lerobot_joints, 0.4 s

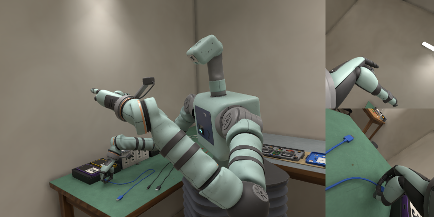R joints 26 35 -14 97 71 -81 7, 517 -236 13, 3 -4 -100, 78 63 0, 0, tips 14 31 90, 16 43 91, 6 38 53. L joints 33 64 9 114 130 -44 66, 453 215 496, -7 -100 5, -98 6 -21, 61, tips 13 11 103, 13 -89 104, 5 -37 63. Torso joints 265. Base. Camera 431 951 566, -17 -97 -17, -98 18 -5
{"right_j1.pos": 25.6, "right_j2.pos": 35.4, "right_j3.pos": -14.1, "right_j4.pos": 96.8, "right_j5.pos": 71.1, "right_j6.pos": -81.4, "right_j7.pos": 6.5, "right_grip.pos": 0, "right_thumb_x.pos": 14.0, "right_thumb_y.pos": 31.5, "right_thumb_z.pos": 89.9, "right_index_x.pos": 16.0, "right_index_y.pos": 43.0, "right_index_z.pos": 91.4, "right_middle_x.pos": 5.8, "right_middle_y.pos": 37.6, "right_middle_z.pos": 52.6, "left_j1.pos": 33.5, "left_j2.pos": 64.1, "left_j3.pos": 9.2, "left_j4.pos": 114.5, "left_j5.pos": 130.4, "left_j6.pos": -43.6, "left_j7.pos": 66.5, "left_grip.pos": 75, "left_thumb_x.pos": 12.7, "left_thumb_y.pos": 10.6, "left_thumb_z.pos": 103.2, "left_index_x.pos": 13.1, "left_index_y.pos": -88.8, "left_index_z.pos": 103.9, "left_middle_x.pos": 4.9, "left_middle_y.pos": -36.8, "left_middle_z.pos": 62.8, "t1.pos": 265.2, "forward.pos": 0.0, "left.pos": 0.0, "turn_left.pos": 0.0}

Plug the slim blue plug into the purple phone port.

{"right_j1.pos": 24.4, "right_j2.pos": 34.1, "right_j3.pos": -15.3, "right_j4.pos": 97.1, "right_j5.pos": 67.3, "right_j6.pos": -79.7, "right_j7.pos": 6.3, "right_grip.pos": 0, "right_thumb_x.pos": 17.0, "right_thumb_y.pos": 47.0, "right_thumb_z.pos": 80.2, "right_index_x.pos": 19.9, "right_index_y.pos": 28.4, "right_index_z.pos": 80.6, "right_middle_x.pos": 5.7, "right_middle_y.pos": 37.6, "right_middle_z.pos": 52.4, "left_j1.pos": 33.5, "left_j2.pos": 64.1, "left_j3.pos": 9.1, "left_j4.pos": 114.5, "left_j5.pos": 130.4, "left_j6.pos": -43.6, "left_j7.pos": 66.5, "left_grip.pos": 75, "left_thumb_x.pos": 12.7, "left_thumb_y.pos": 10.2, "left_thumb_z.pos": 103.3, "left_index_x.pos": 13.8, "left_index_y.pos": -89.0, "left_index_z.pos": 104.3, "left_middle_x.pos": 4.8, "left_middle_y.pos": -36.2, "left_middle_z.pos": 63.3, "t1.pos": 265.2, "forward.pos": 0.0, "left.pos": 0.0, "turn_left.pos": 0.0}
